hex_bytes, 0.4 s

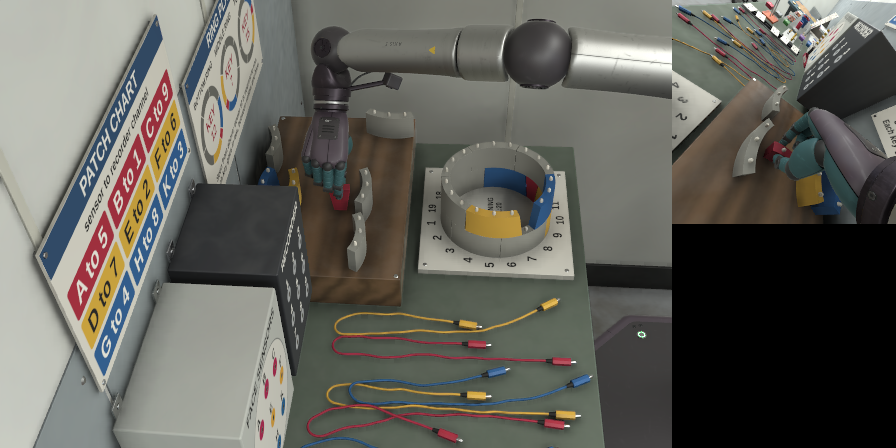R -68 1018 1091, -1 100 -4, -16 -4 -99, 4, tips 15 32 124, 16 58 125, 7 44 71, -10 40 63, -21 39 57. Base. Camera 1064, -5 71 70, 100 7 0

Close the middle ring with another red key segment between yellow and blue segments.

814816620800800800FFF80280F7FE8107DF7F68018027CE8017FF7DD7FA8047E3800800800
